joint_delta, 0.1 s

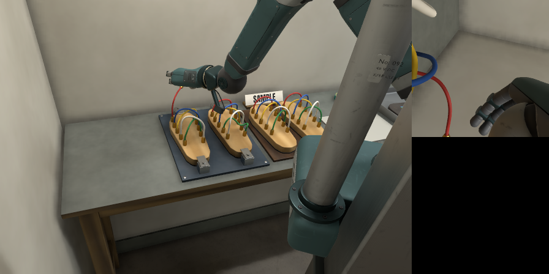R joints -61 43 112 -48 -64, 398 560 151, 80 33 -50, -30 94 15, 22, tips 15 28 125, 21 65 125, 4 65 125. Torso joints 683. Base. Camera -436 279 612, 77 18 -61, 27 -96 6

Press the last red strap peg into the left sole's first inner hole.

R500504500492498501t501499500i500500501m500500500 B500500500
